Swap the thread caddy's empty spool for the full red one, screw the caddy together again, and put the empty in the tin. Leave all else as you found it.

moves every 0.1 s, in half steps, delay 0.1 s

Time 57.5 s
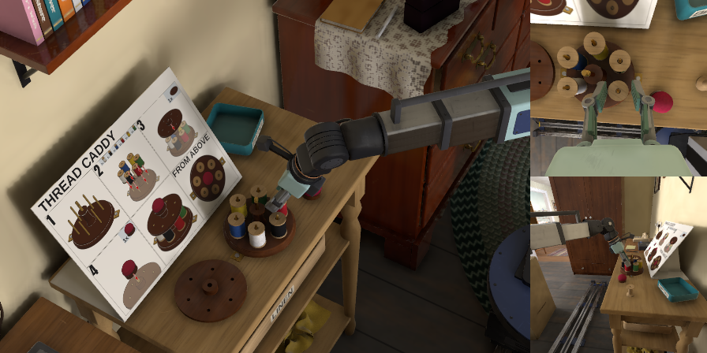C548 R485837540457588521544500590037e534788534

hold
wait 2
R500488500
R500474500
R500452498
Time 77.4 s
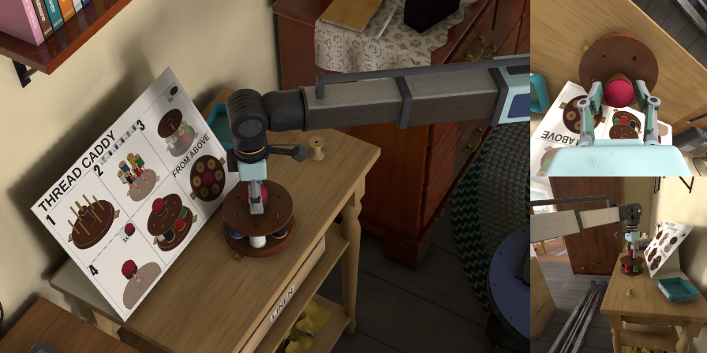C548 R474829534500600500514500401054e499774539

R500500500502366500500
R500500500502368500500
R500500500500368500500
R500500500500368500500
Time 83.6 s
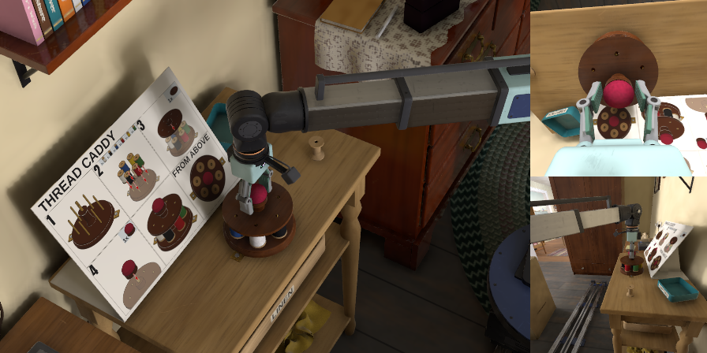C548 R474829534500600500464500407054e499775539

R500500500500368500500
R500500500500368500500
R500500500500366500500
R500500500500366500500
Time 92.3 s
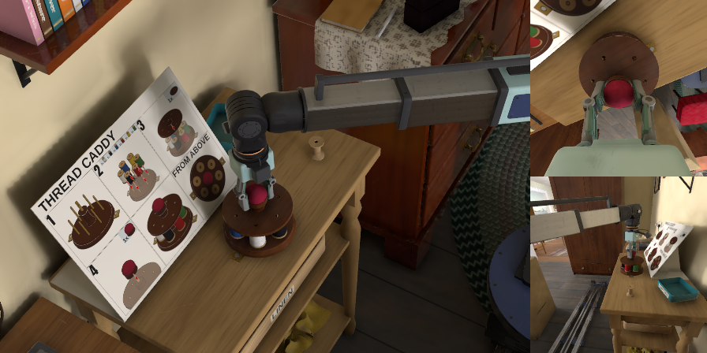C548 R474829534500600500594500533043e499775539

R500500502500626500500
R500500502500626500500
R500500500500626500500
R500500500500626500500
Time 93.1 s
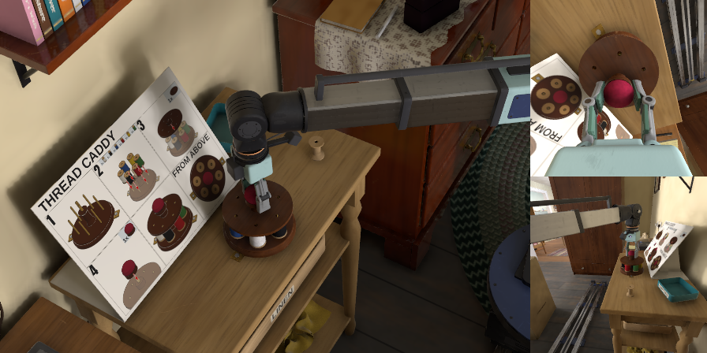C548 R474829534500600500535500406043e499775539

R500500500500626500500
R500500500500624500500
R500500500500624500500
R500500502500626500500
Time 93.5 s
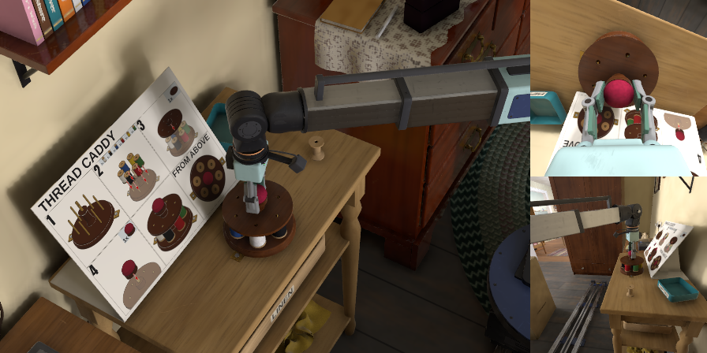C548 R474829534500600500460500408043e499775539

R500500502500626500500
R500500502500626500500
R500500500500626500500
R500500500500626500500
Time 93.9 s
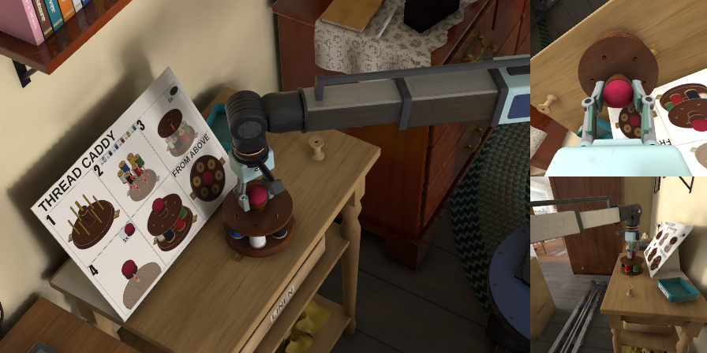C548 R474829534500600500407500463043e499775539

R500500500500626500500
R500500502500626500500
R500500502500626500500
R500500502500626500500
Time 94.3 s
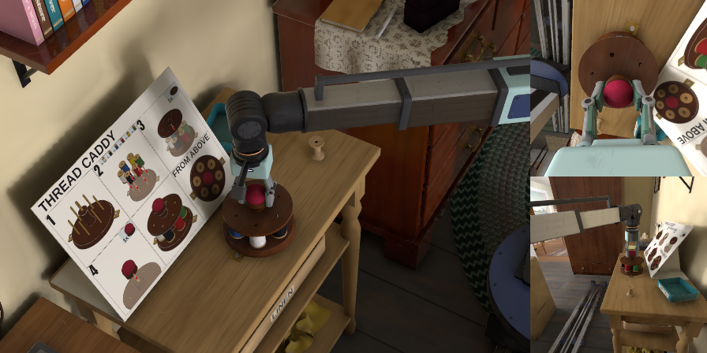C548 R474829534500600500408500538043e499775539

R500500502500620500500
R500500500500596500500
R500500500500568500511
R500500500500536500500
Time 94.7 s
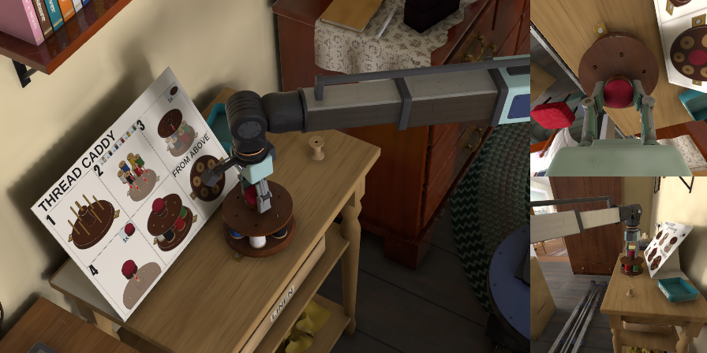C548 R474829534500600500448500585043e499775539

hold
hold
R500500500500500500500
hold
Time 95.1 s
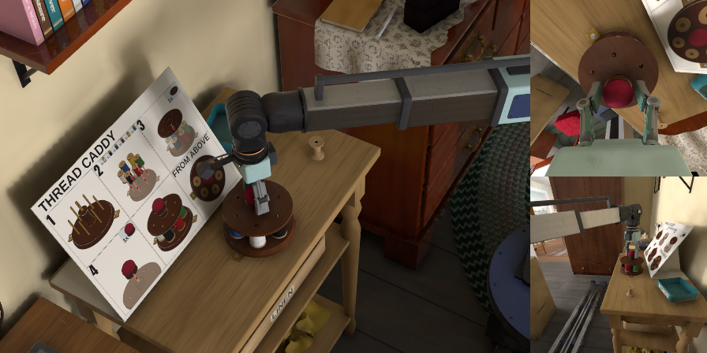C548 R474829534500600500462500592054e499775539

hold
R500500500500454500500
R500500500500408500500
R500500500500376500500
R500500500500370500500
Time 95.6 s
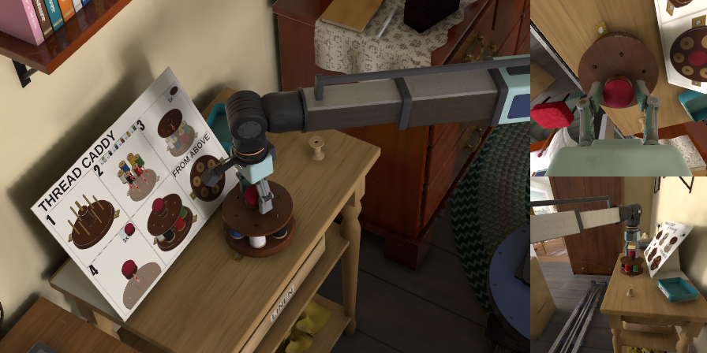C548 R474829534500600500426500568054e499775539

R500500500500368500500
R500500500500366500500
R500500500500366500500
R500500500500368500500
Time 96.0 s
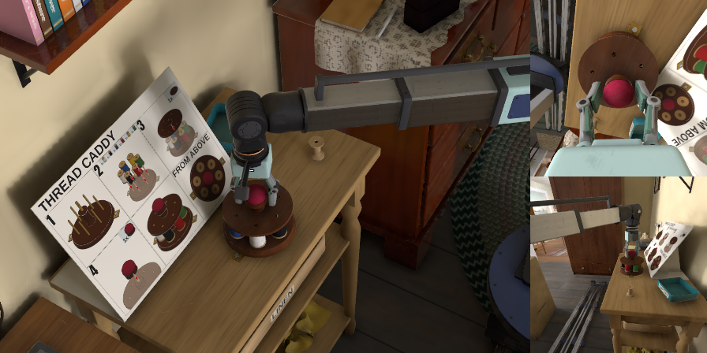C548 R474829534500600500400500492054e499775539

R500500500500368500500
R500500500500368500500
R500500500500366500500
R500500500500366500500
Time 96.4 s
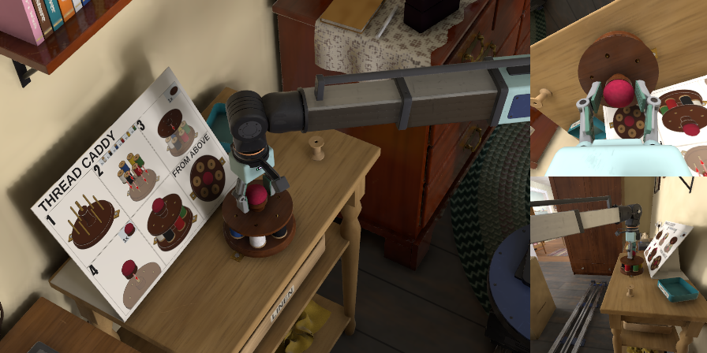C548 R474829534500600500437500422054e499775539

R500500500500366500500
R500500500500368500500
R500500500500368500500
R500500500500368500500
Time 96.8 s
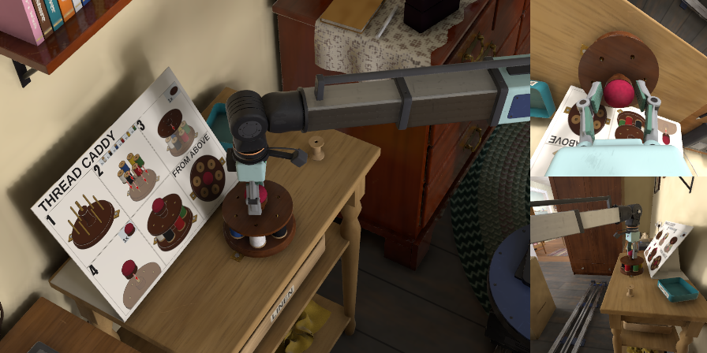C548 R474829534500600500504500400054e499775539

R500500500500366500500
R500500500500366500500
R500500500500366500500
R500500500500368500500
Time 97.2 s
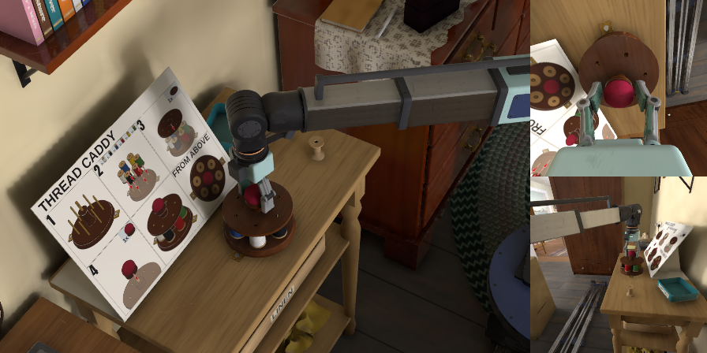C548 R474829534500600500576500435054e499775539

R500500500500368500500
R500500500500368500500
R500500500500366500500
R500500500500376500484
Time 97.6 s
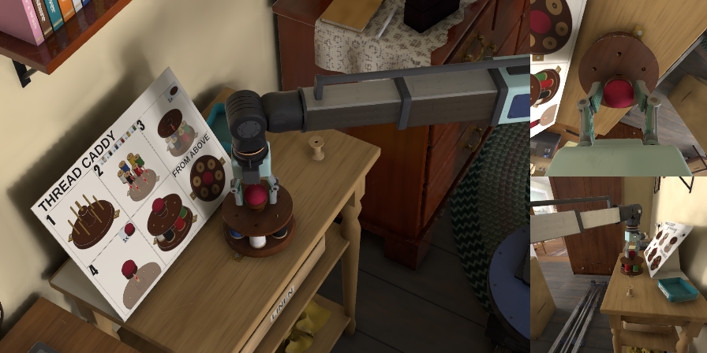C548 R474829534501600500598500522054e498775539

R500500500500418500500
R500500500500468502500
R500502500500510502500
R500502500500534500500
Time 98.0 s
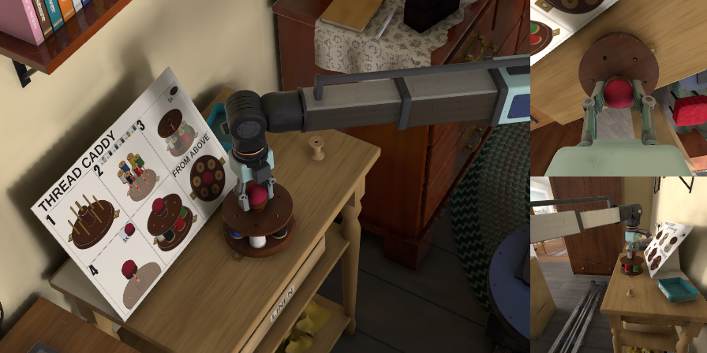C548 R474829534500600500586500552043e499775539

R500502500500566500494
R500502500500596500500
R500502500500616500500
R500502500500622500500
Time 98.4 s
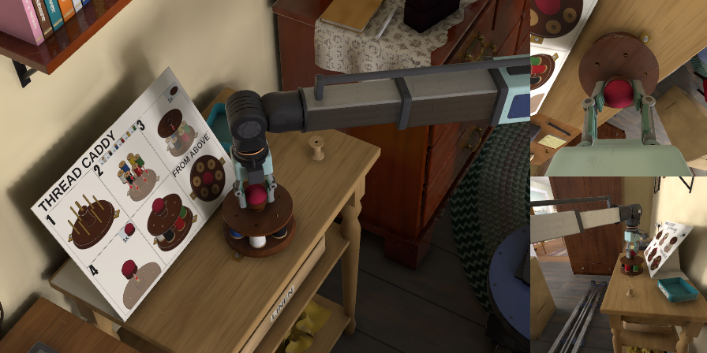C548 R474829534500600500599500513043e499775539

R500502500500622500500
R500502500500622500500
R500502500500624500500
R500502500500624500500
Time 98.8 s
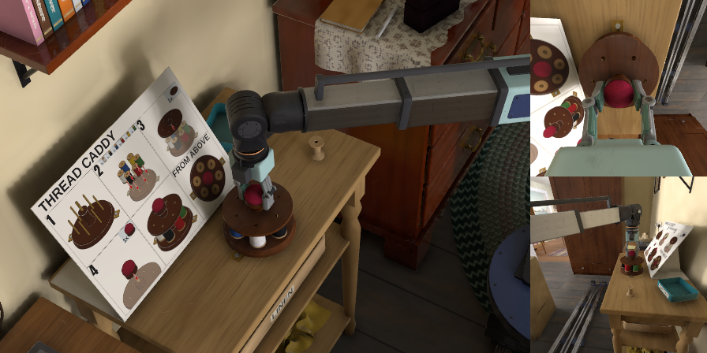C548 R474829534500600500575500434043e499775539

R500502500500624500500
R500502500500624500500
R500502500500624500500
R500502500500624500500
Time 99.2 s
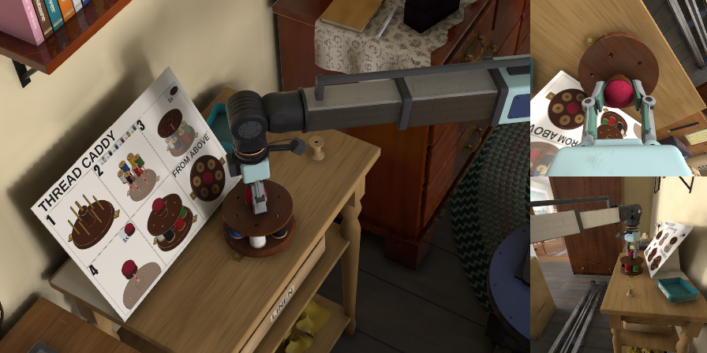C548 R474829534500600500508500400043e499775539

R500502502500622500500
R500502502500622500500
R500502502500624500500
R500502502500624500500
